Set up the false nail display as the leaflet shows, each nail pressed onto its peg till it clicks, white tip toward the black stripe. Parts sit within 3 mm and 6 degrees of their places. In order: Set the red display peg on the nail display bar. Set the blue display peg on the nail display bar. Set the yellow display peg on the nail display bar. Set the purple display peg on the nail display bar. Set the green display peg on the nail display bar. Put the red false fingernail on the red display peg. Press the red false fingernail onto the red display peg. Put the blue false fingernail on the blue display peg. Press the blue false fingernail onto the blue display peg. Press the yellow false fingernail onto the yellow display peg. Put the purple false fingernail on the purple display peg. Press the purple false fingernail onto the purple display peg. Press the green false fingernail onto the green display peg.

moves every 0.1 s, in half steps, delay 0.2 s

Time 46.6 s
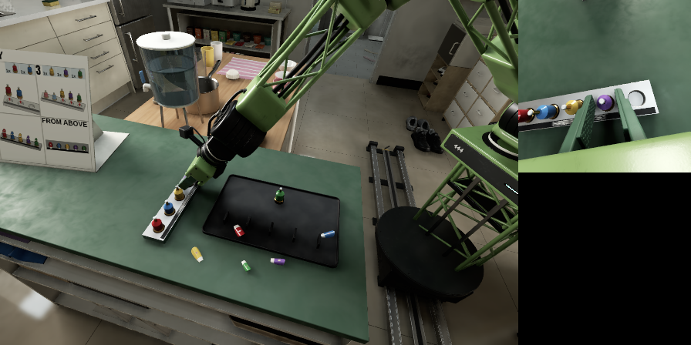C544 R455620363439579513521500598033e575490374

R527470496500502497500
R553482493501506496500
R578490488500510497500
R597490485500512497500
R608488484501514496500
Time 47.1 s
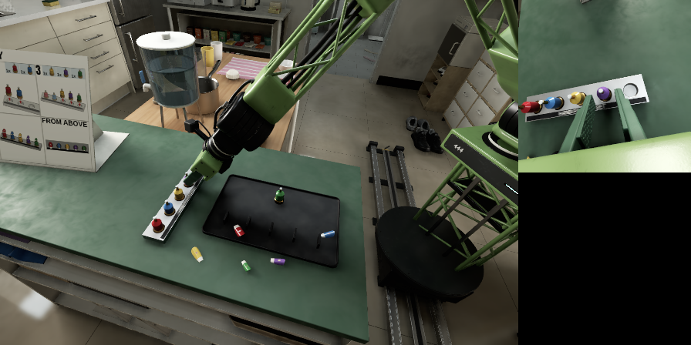C544 R464615361441579515524500597033e581481372

R611488484501512496500
R611488484500512497500
R611488484500512500500
R608490484502510501500
R602490485500508500500
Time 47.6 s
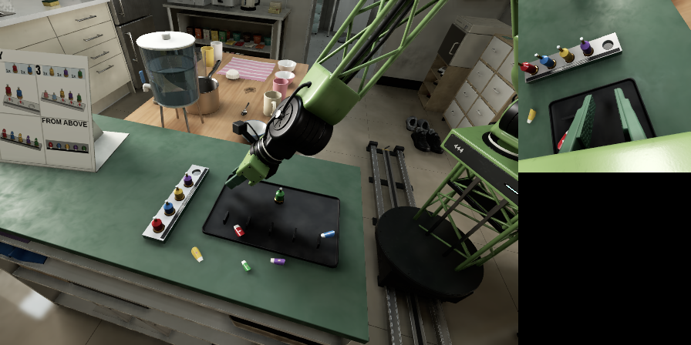C544 R493611357444580521535500594033e596467366

R584490488500506500500
R557494491
R529500496500502500500
R511500499
hold
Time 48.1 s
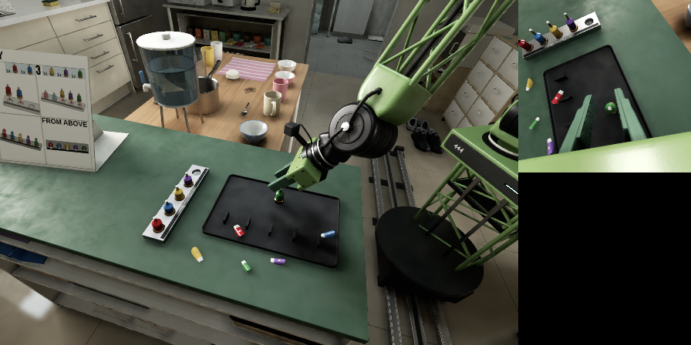C544 R515608353444579524539500592033e606459362

hold
hold
hold
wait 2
R500510500
R500522500
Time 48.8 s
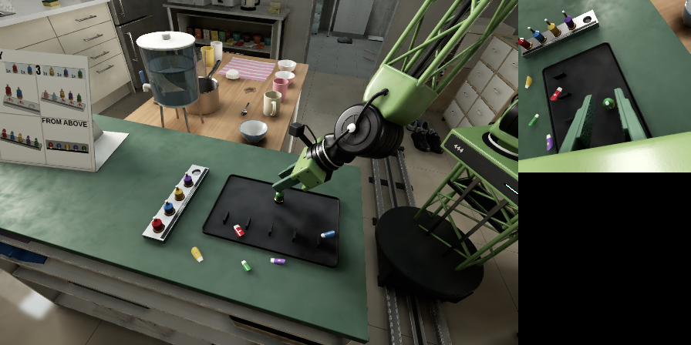C544 R516608353444579524540500592033e606459362

R500540500
R500548500501502498500
R498542499
R501528498500500500500
R503512500
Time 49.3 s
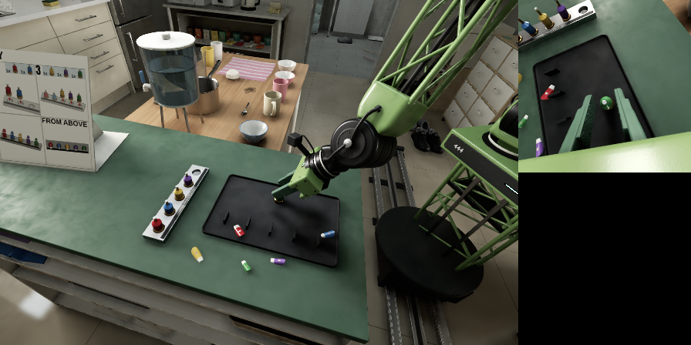C544 R516618353445580525541499591033e600466359

R500504500500500500467
hold
hold
hold
hold
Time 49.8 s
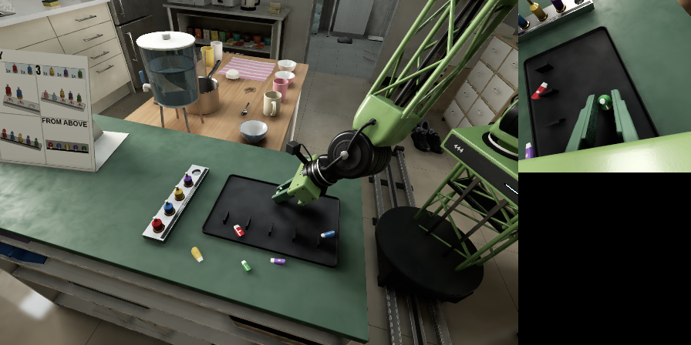C544 R516620353445580525541500591020e599467358

hold
R500496500
R496478502
R489464504
R468472512498498499500
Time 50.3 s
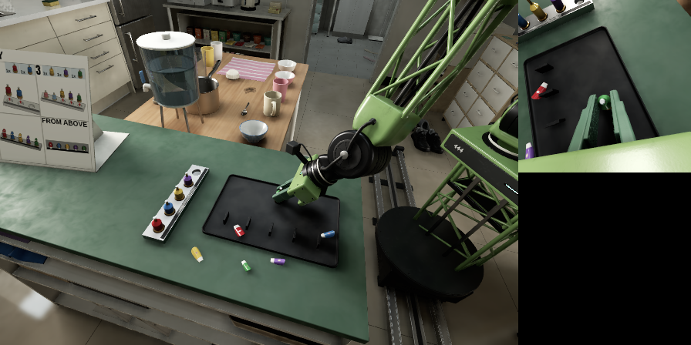C544 R516619353445580525541499591019e600465359

R441490523500496497500
R415500532501496496500
R398500537501494498500
R393500540500492500500
R391498541500492500500
